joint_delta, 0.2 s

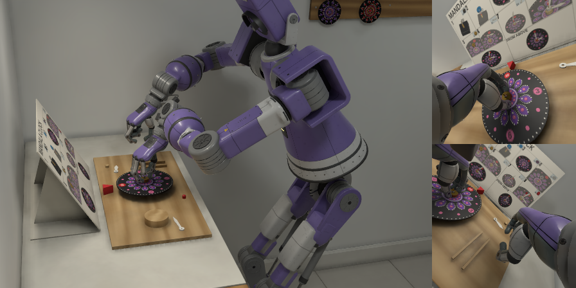R joints 48 74 -41 122 49 -52 35, 449 -277 86, 0 0 -100, 97 26 0, 13, tips 17 27 106, 17 67 108, 6 44 74, -10 40 66. L joints 82 3 -85 94 22 -107 105, 466 -77 57, 0 0 -100, -91 -40 0, 20, tips 15 -29 125, 24 -65 125, 7 -64 125, -10 -40 66. Torso joints 443. Base. Camera 727 1611 921, -26 -88 -40, -96 27 3

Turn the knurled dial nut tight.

R500500500500500500500501t500500500i500500500m500500501r500500501 L513530483534507552448498t500499499i499500500m500499500r500500499 B500500500
